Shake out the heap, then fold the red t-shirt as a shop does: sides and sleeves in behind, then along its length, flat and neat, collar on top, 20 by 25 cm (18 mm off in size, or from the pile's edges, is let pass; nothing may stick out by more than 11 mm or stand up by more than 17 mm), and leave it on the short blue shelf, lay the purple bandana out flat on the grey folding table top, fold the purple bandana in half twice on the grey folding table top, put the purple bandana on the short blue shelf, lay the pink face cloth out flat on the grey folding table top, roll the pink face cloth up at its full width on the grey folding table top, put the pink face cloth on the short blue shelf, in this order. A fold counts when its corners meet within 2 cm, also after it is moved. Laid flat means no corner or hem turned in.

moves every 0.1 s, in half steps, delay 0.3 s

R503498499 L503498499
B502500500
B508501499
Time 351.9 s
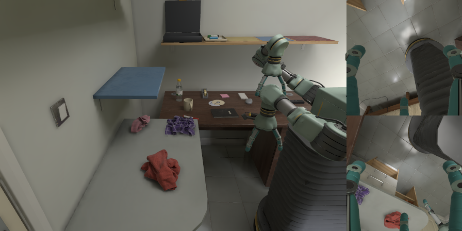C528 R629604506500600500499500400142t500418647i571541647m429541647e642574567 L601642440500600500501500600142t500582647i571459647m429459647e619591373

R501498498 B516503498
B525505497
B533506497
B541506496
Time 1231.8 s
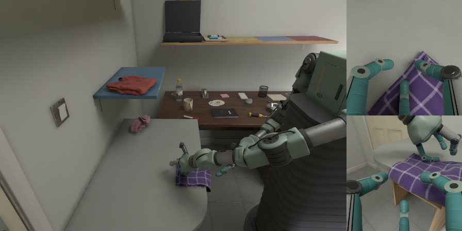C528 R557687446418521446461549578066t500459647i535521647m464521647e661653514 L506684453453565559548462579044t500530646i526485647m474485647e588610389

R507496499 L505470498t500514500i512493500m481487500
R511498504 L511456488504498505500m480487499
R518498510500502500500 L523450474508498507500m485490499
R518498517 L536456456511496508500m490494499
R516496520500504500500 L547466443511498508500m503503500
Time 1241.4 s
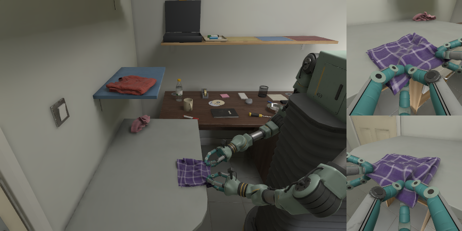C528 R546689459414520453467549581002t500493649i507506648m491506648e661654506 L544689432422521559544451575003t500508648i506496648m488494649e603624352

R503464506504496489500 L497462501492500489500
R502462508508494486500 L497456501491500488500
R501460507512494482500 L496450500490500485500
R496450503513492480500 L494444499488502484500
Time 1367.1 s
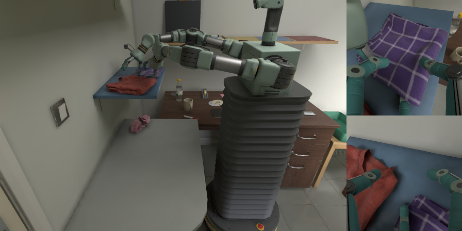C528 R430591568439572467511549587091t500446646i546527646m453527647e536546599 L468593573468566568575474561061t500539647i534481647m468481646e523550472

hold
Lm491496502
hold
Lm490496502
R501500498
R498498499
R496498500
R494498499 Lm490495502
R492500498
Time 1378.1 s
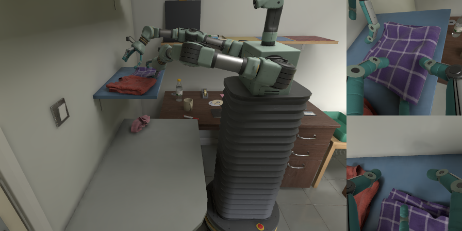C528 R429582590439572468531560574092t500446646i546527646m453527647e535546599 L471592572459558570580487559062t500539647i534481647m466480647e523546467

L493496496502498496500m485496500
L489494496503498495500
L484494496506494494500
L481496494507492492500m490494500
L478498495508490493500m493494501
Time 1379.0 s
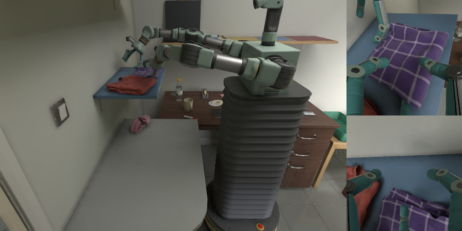C528 R429582590439572468531560574092t500446646i546527646m453527647e535546599 L466591572458558570576481562066t500539647i534481647m459481647e523548467

L477498496508490493500m499497500
L477498496508490493500m500498500
L478498495507490495500m500499500
L479496497507490495500m501499500
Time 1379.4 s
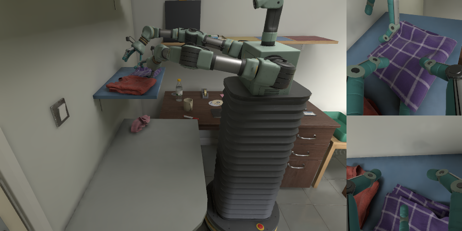C528 R429582590439572468531560574092t500446646i546527646m453527647e536546599 L462591572456557570571475566065t500539647i534481647m461478647e522550469

L480496498507490495500m501500500
L480496498507490495500m502501500
L481496497507490495500m502501500
L481496497507490495500m503502500
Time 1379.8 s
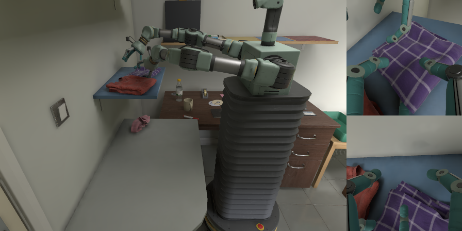C528 R429582590439572468531560574092t500446646i546527646m453527647e536546599 L457591572454556569566469568065t500539647i534481647m463478647e523552471

L481496497507490495500
L480496498507490495500
L480494498507490495500
L480494498507490495500
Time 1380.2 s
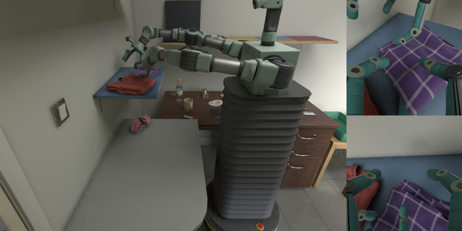C528 R429582590439572468531560574092t500446646i546527646m453527647e536546599 L453591572453555569562465570063t500539647i534481647m464479647e523554473

L481496497506490497500
L486496497506492497500
L489498494504494497500
hold
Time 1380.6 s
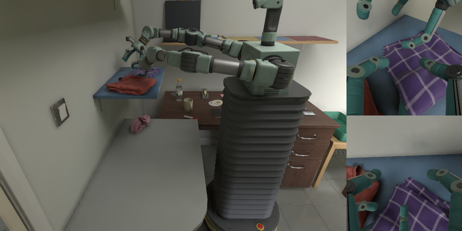C528 R429582590439572468531560574092t500446646i546527646m453527647e536546599 L449590573451554568556460572062t500539647i534481647m466480647e524556477

hold
hold
hold
hold
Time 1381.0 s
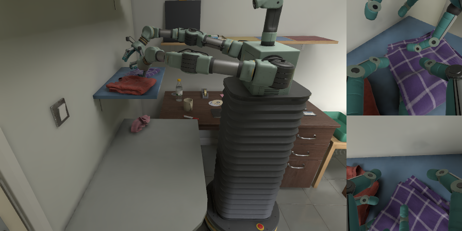C528 R429582590439572468531560574092t500446646i546527646m453527647e536546599 L446591573449553568553457573062t500539647i534481647m466480647e524558480

hold
L510494494
hold
hold
L508496493
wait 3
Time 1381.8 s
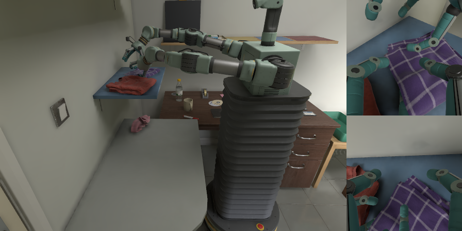C528 R429582590439572468531560574092t500446646i546527646m453527647e536546599 L446590572449553568553457573062t500539647i534481647m466480647e524557480

L514498496
L519498494499502502500
L524496493498504504500
L530494491496508503500
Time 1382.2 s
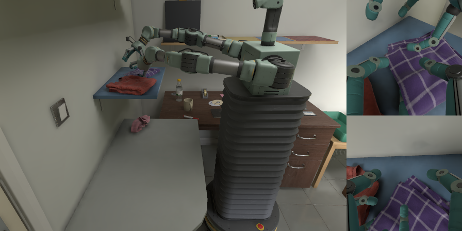C528 R429582590439572468531560574092t500446646i546527646m453527647e536546599 L446590572449553568553457573062t500539647i534481647m466480647e524557479

L533494490496508503500
L536496492495508504500
L536496492495508504500
L535498494495508504500
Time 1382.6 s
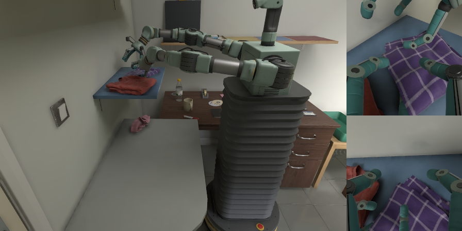C528 R429582590439572468531560574092t500446646i546527646m453527647e536546599 L449590572450554568555459573062t500539647i534481647m466480647e523556476

L535496494495508502500
L535498494495508502500
L535496494495508502500
L535498494495508504500
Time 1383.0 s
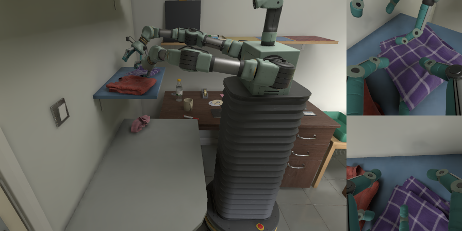C528 R429582590439572468531560574092t500446646i546527646m453527647e536546599 L454590571452554569559462571062t500539647i534481647m466480647e523553472

L534496496495508504500
L534496496495506504500
L534498496496506503500
L536498497496506503500
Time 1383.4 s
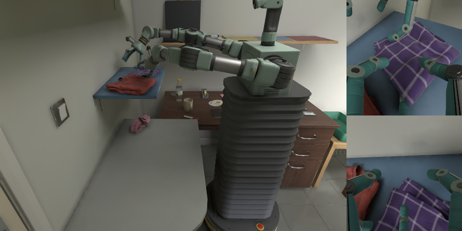C528 R429582590439572468531560574092t500446646i546527646m453527647e536546599 L459590571455556569563465569062t500539647i534481647m466480647e522551469

L535498499496508503500e502490496
L535496499496508503500
L533498498496506503500
L533498498495506502500
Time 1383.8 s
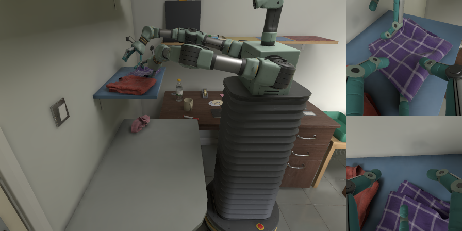C528 R429582590439572468531560574092t500446646i546527646m453527647e536546599 L464590571456557570566468568062t500539647i534481647m466480647e522548467

L529498497496506503500
L524498497
L515498497499502502500
hold
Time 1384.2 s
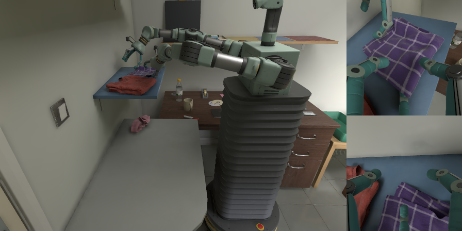C528 R429582590439572468531560574092t500446646i546527646m453527647e536546599 L469590571458558570569470566062t500539647i534481647m466480647e523545466

hold
hold
hold
hold
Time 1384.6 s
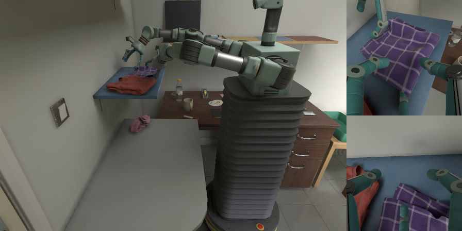C528 R429582590439572468531560574092t500446646i546527646m453527647e536546599 L471590571459558570571472565062t500539647i534481647m466480647e523544465

L504498497
hold
L503500499
hold
L505498498
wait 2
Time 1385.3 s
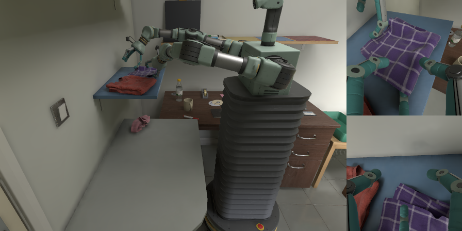C528 R429582590439572468531560574092t500446646i546527646m453527647e536546599 L471590571459558570571472565062t500539647i534481647m466480647e523544465

Rt500492500i508505500m493504500 L501496489498496499500
R509496496t500490500i509505500m492505500 L500496484496492498500
R509494496t500492500m493504500 L499494472495488497500
R509492496 L502492467493486496500
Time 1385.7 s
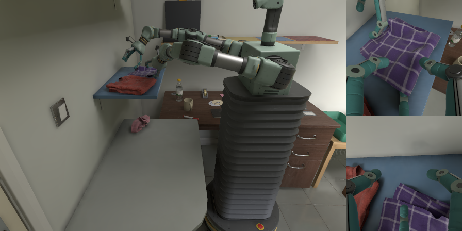C528 R429582590439572468531560574092t500446646i546527646m453527647e536546599 L471591571459558570571472565062t500539647i534481647m466480647e523544466

R512490495 L510486465
R514490496 L519484465
R517492498500502500500 L524482468
R519494499498506499500 L524482472
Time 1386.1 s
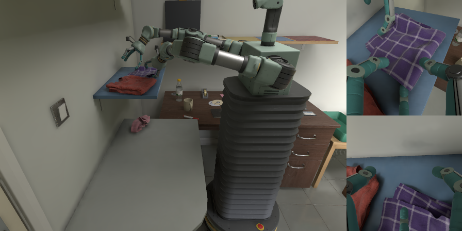C528 R429581590439572468531560574110t500437647i555531647m445532647e536546599 L470590567455561565566473570062t500539647i534481647m466480647e524541465

R522496498497518496500 L522484480
R525498500495528493500 L518484485
R528498499493536492500 L517486489
R527498501493538492500 L516486488
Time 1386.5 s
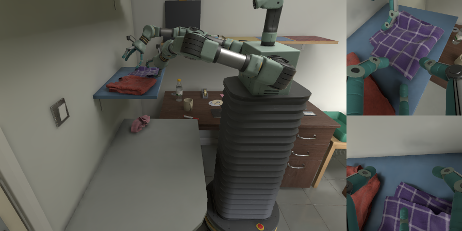C528 R430580590438572468533560573111t500436647i555531647m445532647e537544602 L473588563455562564565473571062t500539647i534481647m466480647e524537460

R525498500493538492500 L516486488
R525498500494538490500 L514486487
R525498500494538490500 L514486487
R525498500494538490500 L515486490
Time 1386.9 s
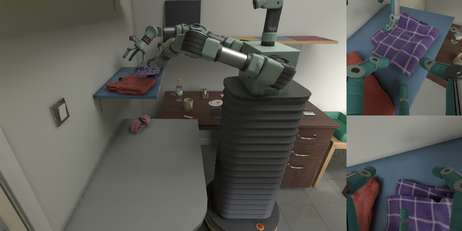C528 R433581591437574477547561564111t500436647i555531647m445532647e542540607 L475586561455562564565473571062t500539647i534481647m466480647e525535457

R524498502494538490500 L515486490
R524498502492538489500e498488487 L515486490
R524498502492538489500e496498491 L515486490
R524498502493540492500e492504493 L515486490
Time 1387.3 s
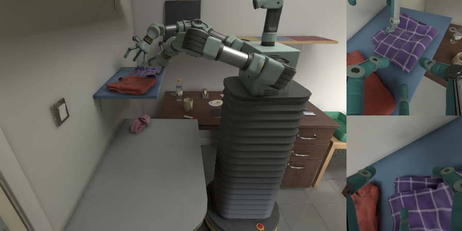C528 R437581592437577489565560547111t500436647i555531647m445532647e545534608 L477583559455562564565473571062t500539647i534481647m466480647e525533455

R523500504493540492500e491504491 L515488490
R521500503493540492500 L516490488
R520498502492538493500 L516490488
R518498501494538494500e488498480 L515490490
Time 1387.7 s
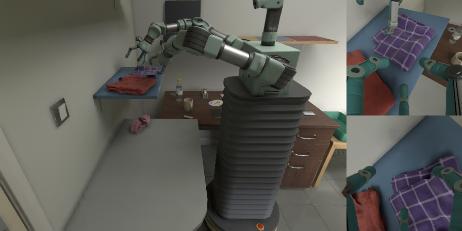C528 R440581593440580498576557531111t500436647i555531647m445532647e546531608 L479582558455562564565473571062t500539647i534481647m466480647e526531454

R518500501493538496500e486504483 L515492490
R515500501493538496500e485508482 L514492492
R517500502493538496500e485502478 L515492490
R514500503493538496500 L515492490
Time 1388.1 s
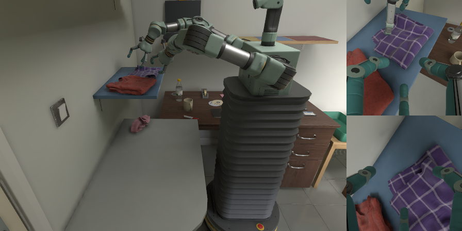C528 R443582594445583509583555508111t500436647i555531647m445532647e546530606 L481580557455562564565473571062t500539647i534481647m466480647e527530452

R516500504493540496500 L515492490
R517500502493540496500 L515492490
R515500501493540496500e481512476 L515492490
R514500503493538496500 L515492490
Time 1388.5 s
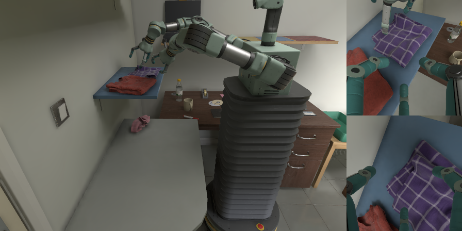C528 R446583596449585517584553487111t500436647i555531647m445532647e545529604 L483580556455562564565473571062t500539647i534481647m466480647e527529451

R514502503493538496500 L515492490
R516502504493538496500 L515492490
R516502504493538496500 L515494490
R516502504493540496500 L515494490
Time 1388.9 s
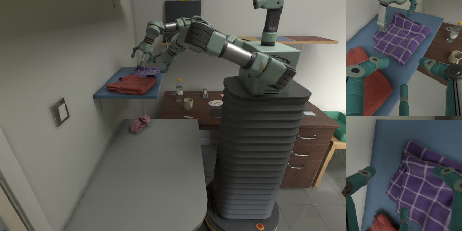C528 R448583597456587525579550465111t500436647i555531647m445532647e543529601 L484578554455562564565473571062t500539647i534481647m466480647e528528449

R514502503493540496500 L515494490
R514502503493538496500 L515494490
R513500505493532496500e478522477 L515494490
R511500504495524497500e482524483
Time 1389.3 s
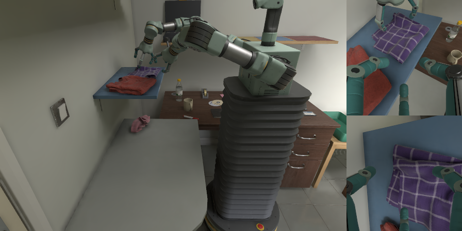C528 R450584598464589530570546446111t500436647i555531647m445532647e541529598 L486578553455562564565473571062t500539647i534481647m466480647e528527448

R508498502496516498500 L510496494
hold
hold
hold
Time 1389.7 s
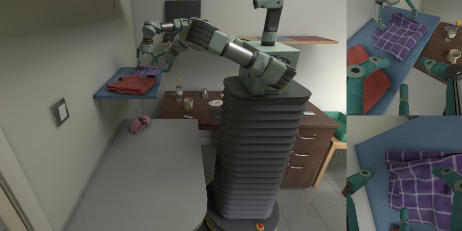C528 R452585599472590532560543432111t500436647i555531647m445532647e539531594 L488577552455562564565473571062t500539647i534481647m466480647e528526446

hold
hold
L501498498
R503496499
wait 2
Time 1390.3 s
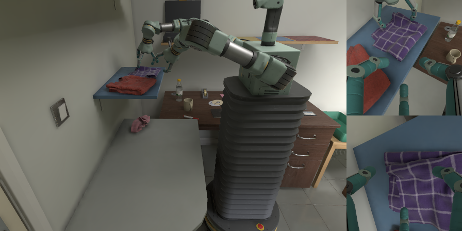C528 R452585599473591532559542431111t500436647i555531647m445532647e538532594 L488577552455562564565473571062t500539647i534481647m466480647e529526446

hold
R504502497
R504510497
R504518497
R504526497
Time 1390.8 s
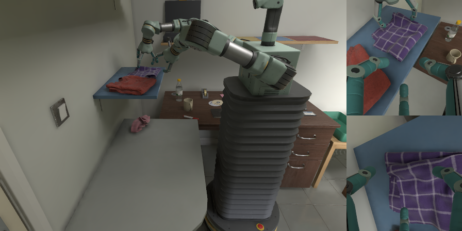C528 R451585599473591532559542431111t500436647i555531647m445532647e538532594 L488577552455562564565473571062t500539647i534481647m466480647e528526446

R504528497
R504530497
R504528497
R504528497
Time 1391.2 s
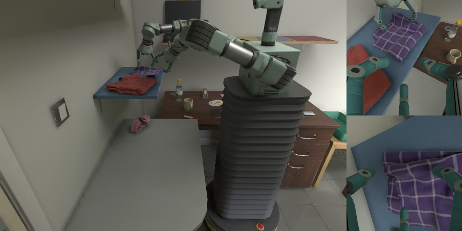C528 R451588599473591532559542431111t500436647i555531647m445532647e537533594 L488577552455562564565473571062t500539647i534481647m466480647e528526446

R504524497
R504520497
hold
hold
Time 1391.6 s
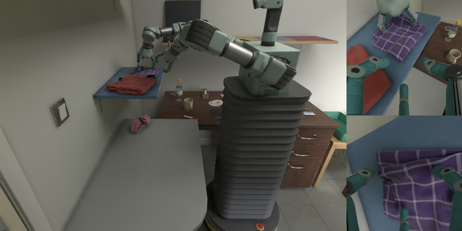C528 R451592599473591532559542431111t500436647i555531647m445532647e537536595 L488577552455562564565473571062t500539647i534481647m466480647e528526446

hold
R505498496499498502500
R504500497501494503500
R502500496502490501500
R502498496500484500500i500501500
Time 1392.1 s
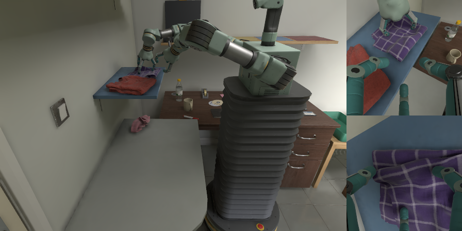C528 R451596599473591532559542431111t500436647i555531646m445532647e537537596 L488577552455562564565473571062t500539647i534481647m466480647e528526446

R501500494500478500500
R501500494500474500500
R501500494500472500500
R500500496500472500500i499500501
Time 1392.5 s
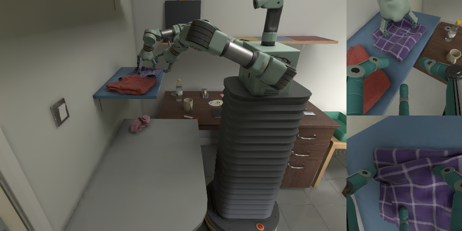C528 R451596599471590531562543434111t500436647i555531646m445531647e537537597 L488577552455562564565473571062t500539647i534481647m466480647e528526446

R500500496499470502500m501502500
R498500495501470503500
R498500495501470503500
R498500495499472502500
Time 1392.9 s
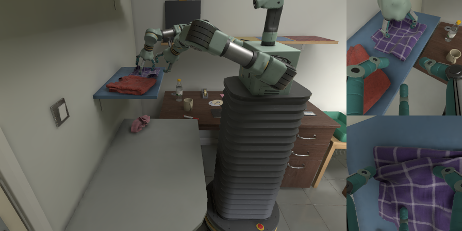C528 R451596598467591526571542444111t500436647i556532646m445531647e539537600 L488577552455562564565473571062t500539647i534481647m466480647e528526446

R500500496500472500500i498500500
R501500494500472500500m500501499
R501500494499472502500
R502500492499472502500
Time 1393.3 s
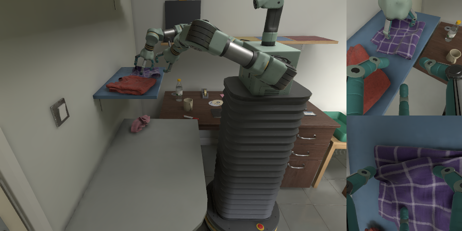C528 R450596597463590520579543457111t500436647i556532647m445532647e541538604 L488577552455562564565473571062t500539647i534481647m466480647e528526446

R502500492499470502500
R502502492500470500500m499500500
R501502494499470502500 L502498496
R501500494500472500500m500500501
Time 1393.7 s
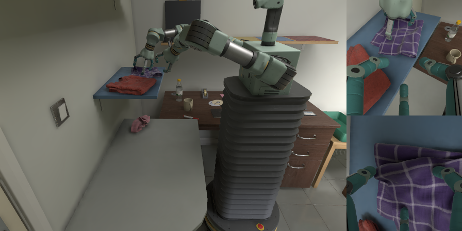C528 R450596597460591514585542469111t500436647i555532646m446532646e542538606 L488577552455562564565473571062t500539647i534481647m466480647e528526446

R501500494499472502500m500500501
R499502493499472502500
R502502492499472502500
R502502492500472500500
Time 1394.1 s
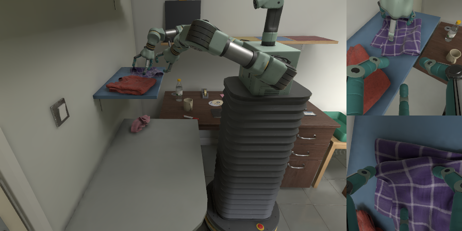C528 R449596595458591507589542484111t500436647i555532646m445532646e543540609 L488577552455562564565473571062t500539647i534481647m466480647e528526446

R504500493500472500500
R501500494500470500500m500502500
R504500493499470502500
R504502493499470502500
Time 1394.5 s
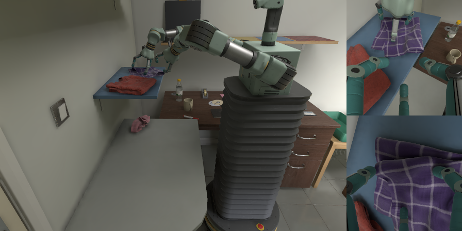C528 R449596594458591501591542499111t500436647i555532646m445531647e544541610 L488577552455562564565473571062t500539647i534481647m466480647e528526446

R504502493499472502500i500499501m500502500
R504502493500472500500
R504502493500472500500m500503500
R504502493500472500500
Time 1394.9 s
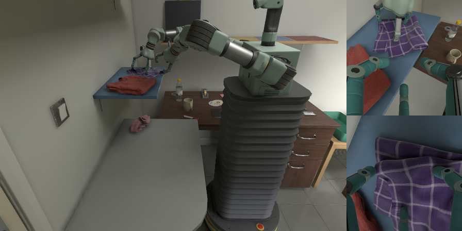C528 R449596593458591494590542512111t500436647i555532646m445531647e544542611 L488577552455562564565473571062t500539647i534481647m466480647e528526446

R504502493498472499500
R507502492498472499500i499500500
R507502492500470500500
R507502492500470500500i499501500m499502499
